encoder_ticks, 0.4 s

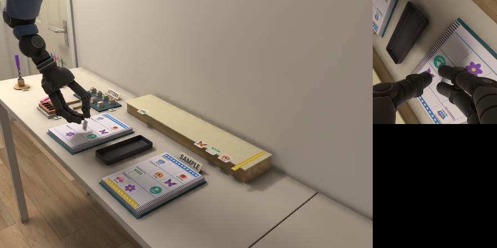R joints 109 -2 -131 116 -73 -15 64, 668 -25 37, 41 -33 -85, -66 54 -53, 7, tips 0 -16 176, 15 14 178, -15 14 178. Torso joints 788. Camera 380 -1062 530, 51 74 -44, 84 -55 5
3289,2028,555,3372,1216,1882,2775,7,0,-16,176,15,14,178,-15,14,178,788

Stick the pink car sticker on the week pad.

3277,2003,573,3380,1204,1892,2816,7,0,-16,176,15,14,178,-15,14,178,788
